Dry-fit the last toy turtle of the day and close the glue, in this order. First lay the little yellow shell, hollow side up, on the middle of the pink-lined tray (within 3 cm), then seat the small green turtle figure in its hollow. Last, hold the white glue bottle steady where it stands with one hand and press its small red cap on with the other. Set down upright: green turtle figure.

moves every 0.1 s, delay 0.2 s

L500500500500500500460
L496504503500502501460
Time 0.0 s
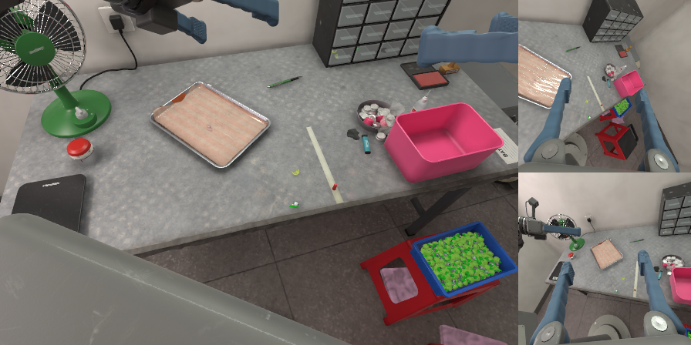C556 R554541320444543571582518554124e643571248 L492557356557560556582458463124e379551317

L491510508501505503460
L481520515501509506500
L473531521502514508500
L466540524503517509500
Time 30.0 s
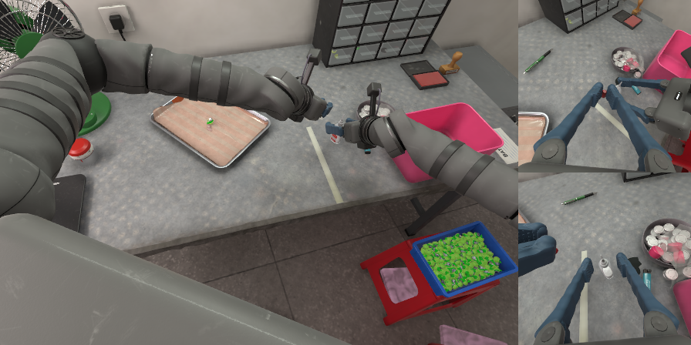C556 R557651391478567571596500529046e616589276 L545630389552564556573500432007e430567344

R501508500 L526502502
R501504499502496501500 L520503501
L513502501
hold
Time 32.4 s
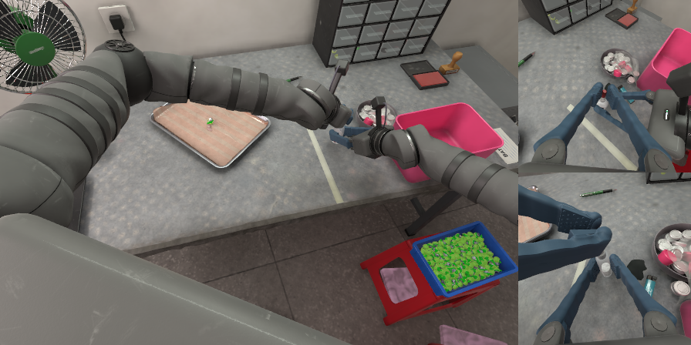C556 R557656390462561570588500548020e618588275 L558637390552563558573502432007e445572345

L499510500
hold
hold
hold
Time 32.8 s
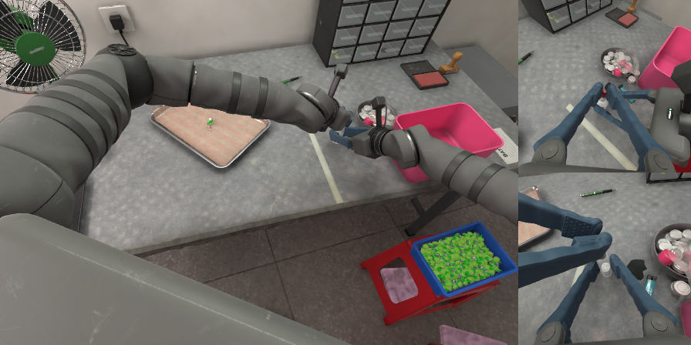C556 R557656390462561569588500547020e618588275 L559638390552563558573502432007e445573344

L499505500
L499502500499500501526
L499501500
hold
hold
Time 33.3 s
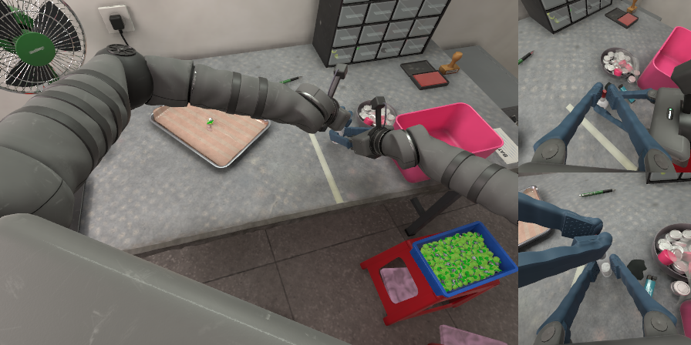C556 R557656390463561570588500548020e618588275 L558638390552563558573502432007e445573344

L500501500
hold
L500498499
L496493496
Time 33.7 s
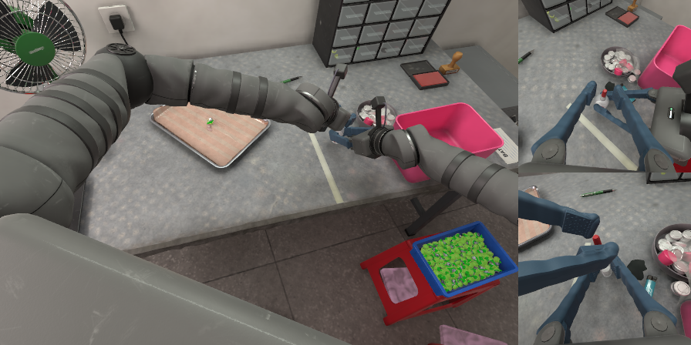C556 R557656390462561570588500548020e618588275 L558638390552563558573502432034e445573344

R500500500500500500526 L491486493
L479477490
L465472489
L451471491
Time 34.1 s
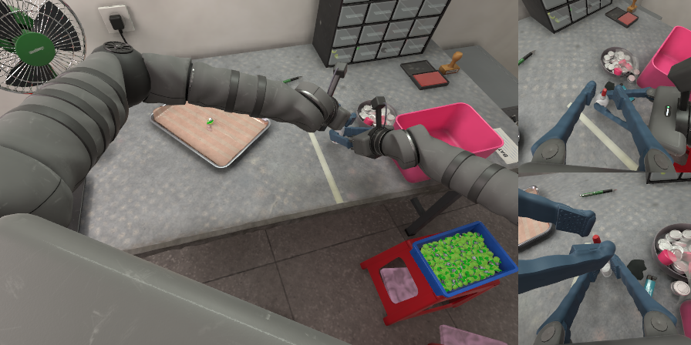C556 R557656390462561570588500548020e618588275 L557636389552563558573502432033e443572344

L443472494
R499497500498503500500e500499501 L441476497
R500494500497507499500e499501500 L444478498
R500489502496512499500 L455483498
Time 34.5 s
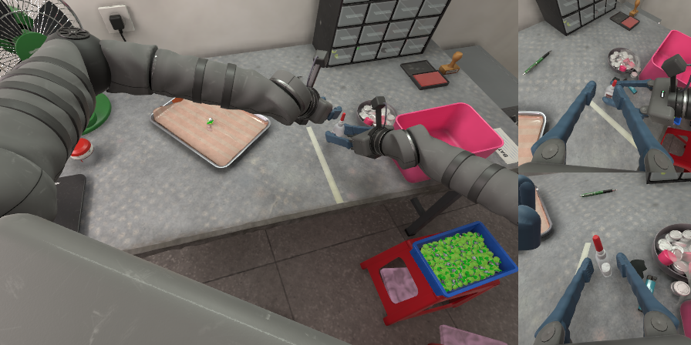C556 R557656390462561570588500548046e618588275 L543627385552563558573502432033e428566344

R501486502495515498500 L467487498
R501483503495517498500 L482494499
R501483502495518498500
R501483502495519498500
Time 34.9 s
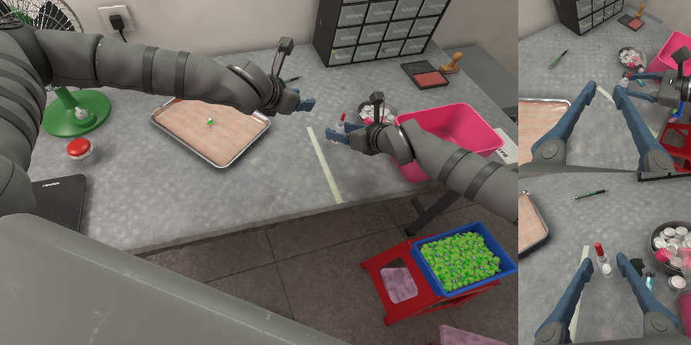C556 R557653390471565570593501537046e617588275 L526620385552563558573502432033e411561340

R500484502495518498500
R500485502495515499500e491487516
R500489501496512499500e493484515
Re497486511
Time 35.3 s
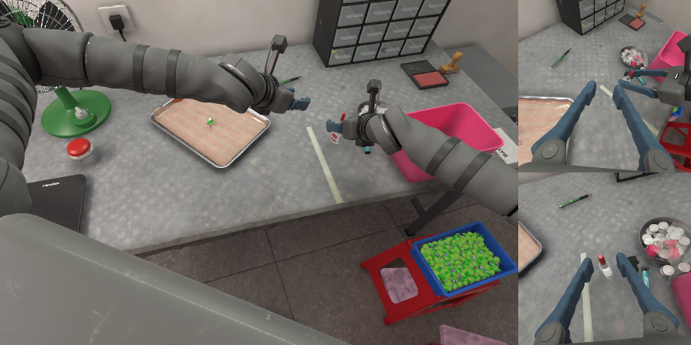C556 R557647391488570571599501517046e614588278 L524619384552563558573502432033e409560339

hold
hold
R500500500500500500463
hold
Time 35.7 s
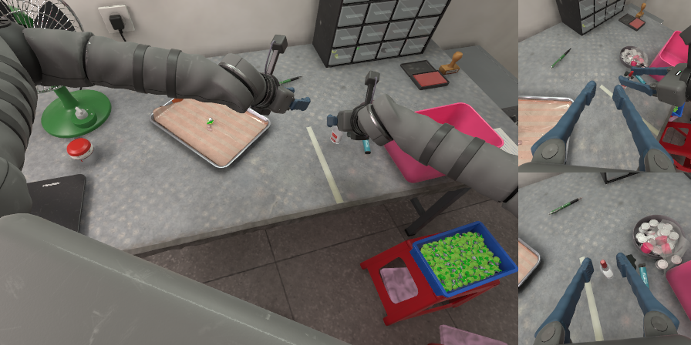C556 R558644391496572569600500506046e612584282 L524619384552563558573502432033e409560339

hold
hold
hold
hold
hold
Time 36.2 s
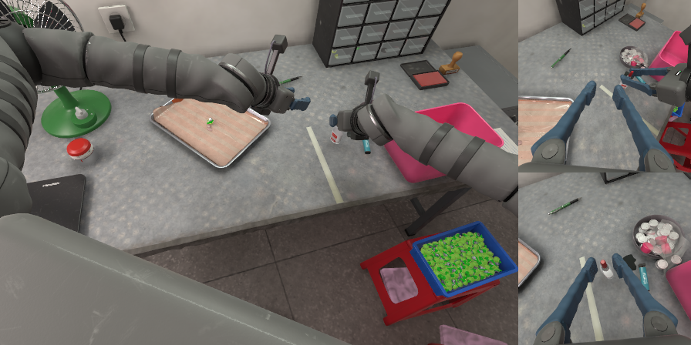C556 R558644391496572569600500506017e612583282 L524619384552563558573502432033e409560339

hold
R501492500
R502483501
R504471502
R507465503
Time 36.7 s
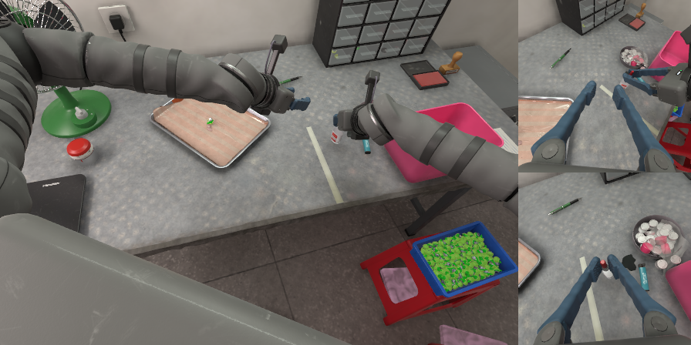C556 R558643391496572569600500506012e613583282 L524619384552563558573502432033e409560339

R513461505500501500500
R520461509
R531468515499503500500
R540478519499504500500
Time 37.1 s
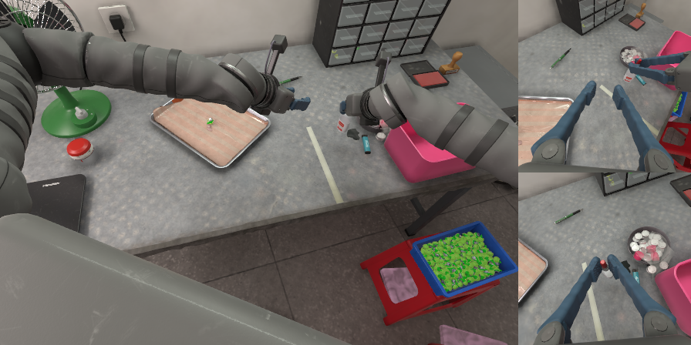C556 R561631392496572570600500505012e616577283 L524619384552563558573502432033e409560339

R548487522500505500500
R552493523501505500500
R555497523501506500500
R555500522500506500500
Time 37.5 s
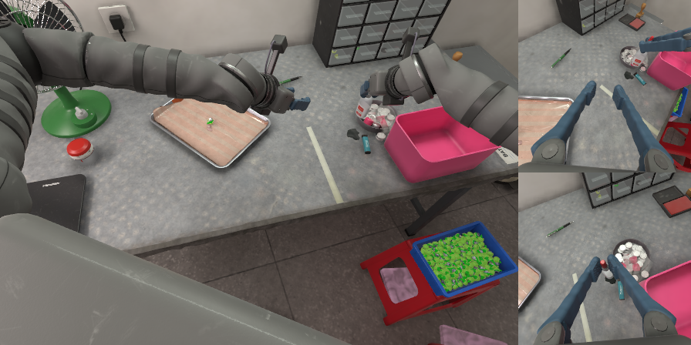C556 R574624399499572569600500501012e618571283 L524619384552563558573502432033e409560339

R556501521500506500500
R556503520500505499500
R557505518501506499500
R557506516501506499500
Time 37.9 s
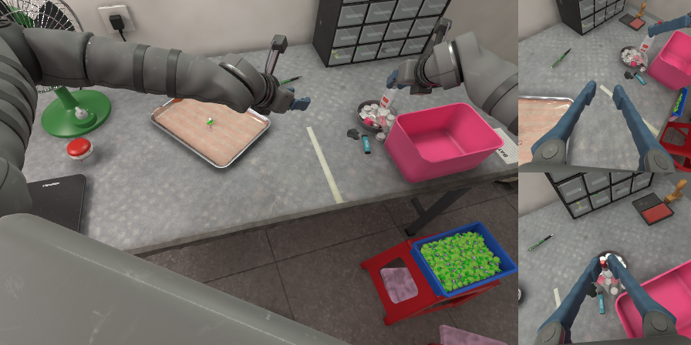C556 R594624407504572569600501494012e618570283 L524619384552563558573502432033e409560339

R555510514501506500500
R551514513500505500500
R541521511
R531528508500503499500
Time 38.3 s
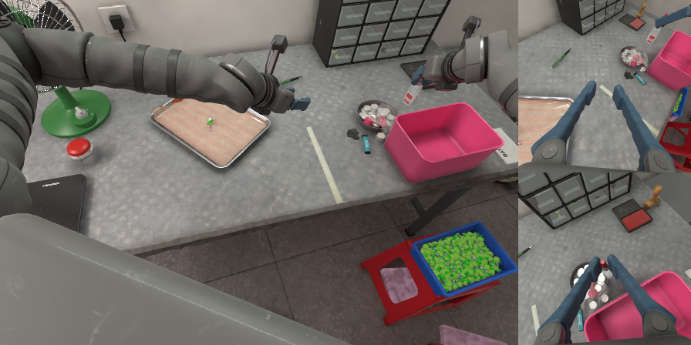C556 R613626413508572569599500488012e616571285 L524619384552563558573502432033e409560339

R519534506
R511535504
R505529502
R503521501
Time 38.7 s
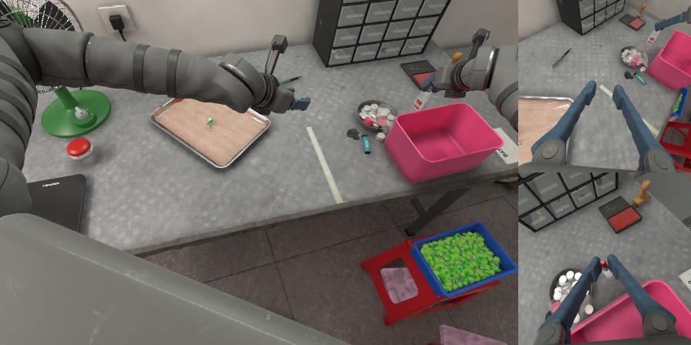C556 R623636416510572568599500485012e609573289 L524619384552563558573502432033e409560339

R501515500
R500511500
R500507500
hold
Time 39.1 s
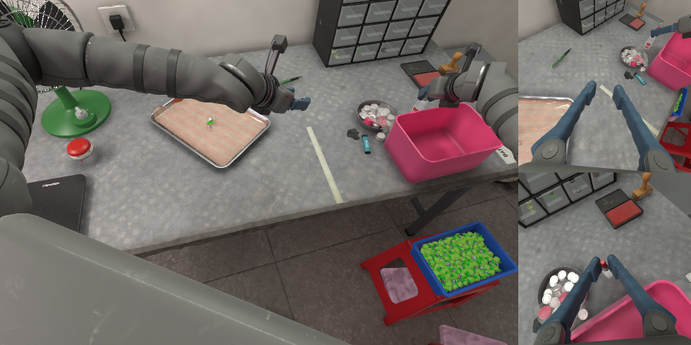C556 R624643416511572568599500485012e602577292 L524619384552563558573502432033e409560339

hold
hold
R500500500500500500521
hold
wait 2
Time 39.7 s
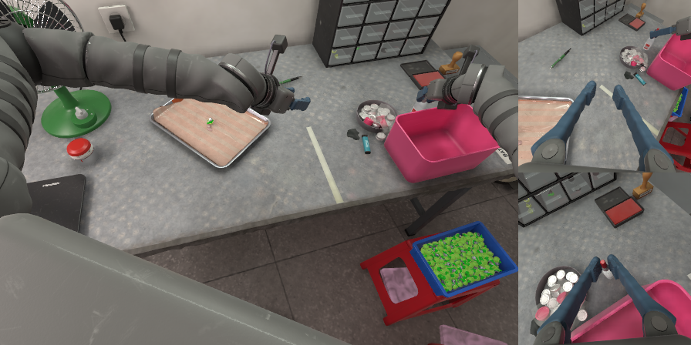C556 R624644416511572568599500485012e601577292 L524619384552563558573502432033e409560339

hold
hold
R500496499
R499489496
R499479492
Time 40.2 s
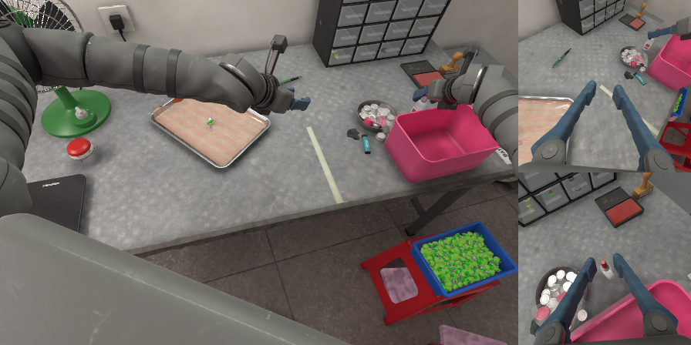C556 R624644416511572568599500485033e601577292 L524619384552563558573502432033e409560339

R498470487
R497464481501500500500
R495460474
R494459466503499500500
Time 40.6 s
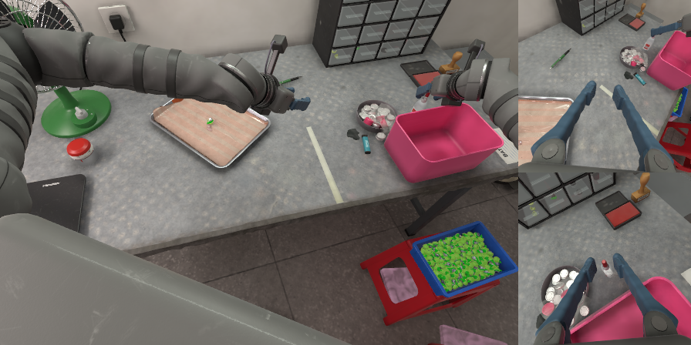C556 R624638414511572569599499484033e610576288 L524619384552563558573502432033e409560339

R493459458504499500500
R493462454505499500500
R492464454506499500500
R493470461505499500500
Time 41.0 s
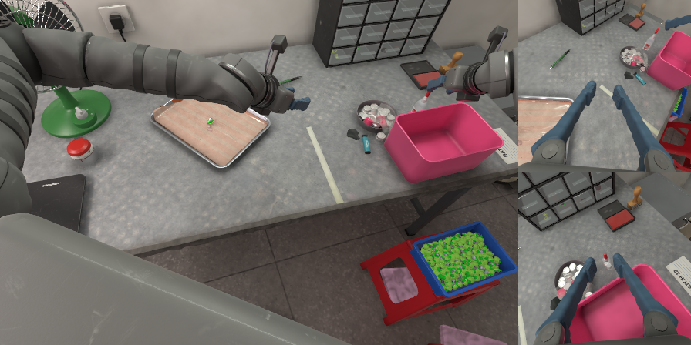C556 R622624403512570571599499484033e626571275 L524619384552563558573502432033e409560339

R494478470
R497486482502500500500
R498493491
hold
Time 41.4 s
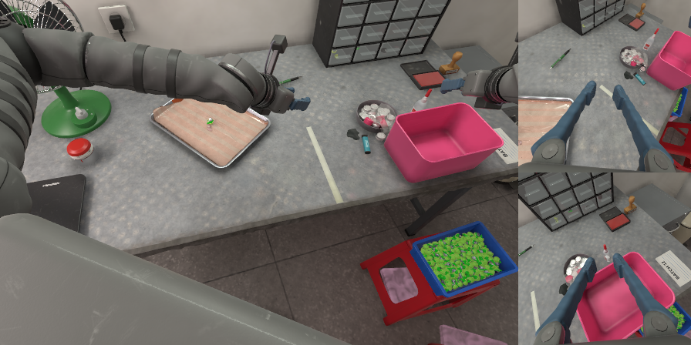C556 R620613389512565575599500485033e638568261 L524619384552563558573502432033e409560339

hold
hold
hold
hold
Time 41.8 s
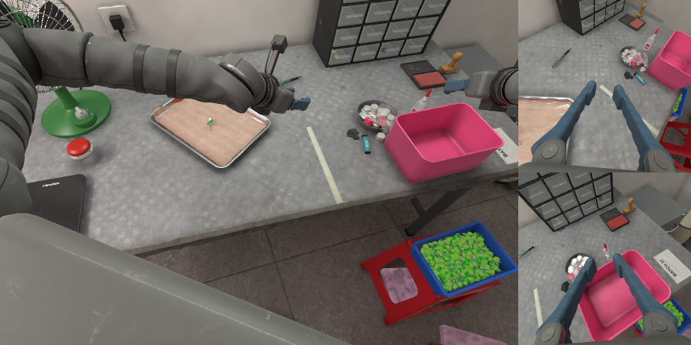C556 R620612387512564576599500485033e639568258 L524619384552563558573502432033e409560339

hold
hold
hold
hold
